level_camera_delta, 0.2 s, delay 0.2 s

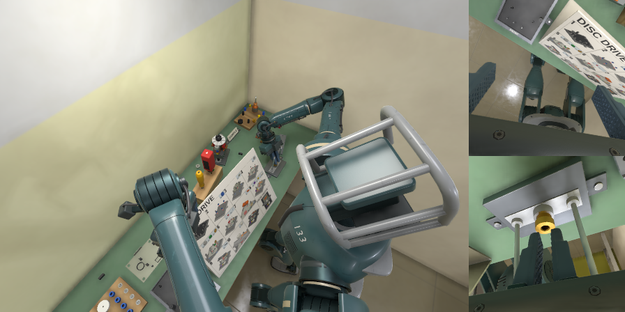R 194 902 645, 35 87 -35, 70 0 71, 11. L -124 526 170, 0 100 0, 23 0 97, 110. Base. Camera 958, -1 80 60, 100 1 0

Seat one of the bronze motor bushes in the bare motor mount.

R500505500500500500500 B500500500
